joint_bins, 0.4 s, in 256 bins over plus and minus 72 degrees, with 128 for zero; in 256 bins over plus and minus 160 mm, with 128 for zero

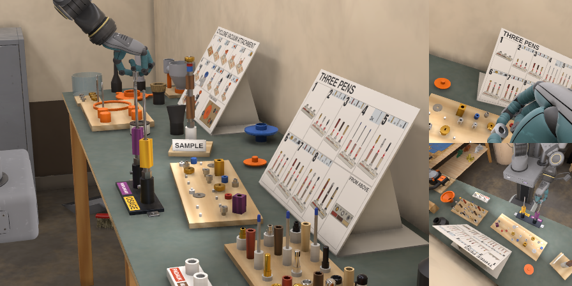R joints -34 14 20 107 -58 49 121, 423 316 1043, 17 27 -95, 89 -45 3, 5, tips 15 26 90, 15 49 92, 5 37 57. Torso joints 578. Base. Camera 144 -1222 1339, 27 92 -28, 96 -29 -1

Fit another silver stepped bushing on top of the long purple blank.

128 129 128 129 126 127 130 6 128 128 128 128 128 128 128 128 128 128 128 128 128
